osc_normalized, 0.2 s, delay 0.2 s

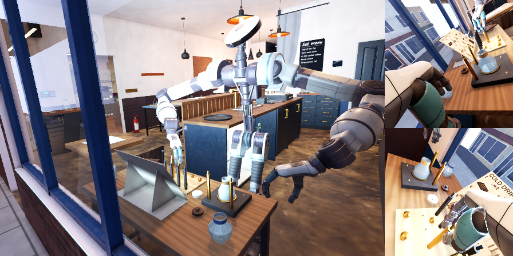R 483 -211 865, 3 3 -100, 64 77 5, 5, tips 21 44 153, 34 72 155, 8 69 154. L 569 432 892, 13 -23 -96, -47 84 -26, 68, tips 21 -14 153, 34 -102 155, 9 -102 154. Base. Camera 1310 658 1338, -73 -65 -22, -65 76 -6

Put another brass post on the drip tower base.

[-0.017, 0.090, 0.087, 0.000, -0.005, 0.278, 1.00, 0.000, 0.000, 0.000, 0.001, -0.006, 0.004, 0.000, 0.000, 0.000, 0.000, 0.000, 0.000, 0.000, 0.000, 0.000, -0.14, 0.000, 0.000, 0.000, 0.000, 0.000, 0.000, 0.000, 0.000, 0.000, 0.000, 0.000, 0.000]
